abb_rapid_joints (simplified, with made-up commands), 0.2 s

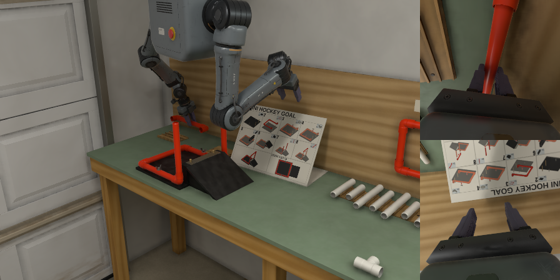R joints -9 -2 -10 127 -43 -83 30, 429 -87 357, 52 22 -83, -39 92 0, 64. L joints -9 48 -1 53 -39 -13 -44, 317 643 67, 31 5 -95, 94 16 31, 26. Torso joints 768. Base. Camera -766 -1515 873, 45 82 -36, 87 -50 -4
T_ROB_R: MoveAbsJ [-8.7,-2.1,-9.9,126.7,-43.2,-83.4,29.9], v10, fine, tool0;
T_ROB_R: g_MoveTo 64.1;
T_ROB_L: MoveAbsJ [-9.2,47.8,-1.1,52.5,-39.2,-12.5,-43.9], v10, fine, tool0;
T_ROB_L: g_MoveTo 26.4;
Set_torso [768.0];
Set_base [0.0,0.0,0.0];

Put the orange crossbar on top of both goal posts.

T_ROB_R: MoveAbsJ [-8.7,-2.1,-10.0,126.7,-43.2,-83.4,30.0], v10, fine, tool0;
T_ROB_L: MoveAbsJ [-9.4,48.2,-0.7,53.7,-41.2,-14.2,-41.9], v30, fine, tool0;
T_ROB_L: g_MoveTo 0.4;
Set_base [-0.1,-0.1,0.0];
